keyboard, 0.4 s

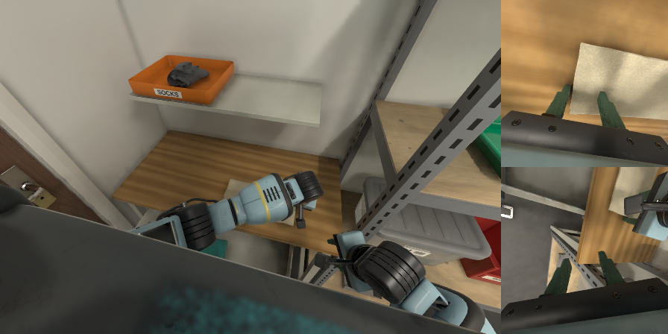R 225 540 194, -1 89 46, -20 -45 87, 48. L 146 625 396, -2 94 34, -96 -12 27, 47. Base. Head 15 47. Camera 1443, 0 73 68, 100 0 0

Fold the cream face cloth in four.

L> a3 w1 j1 x7
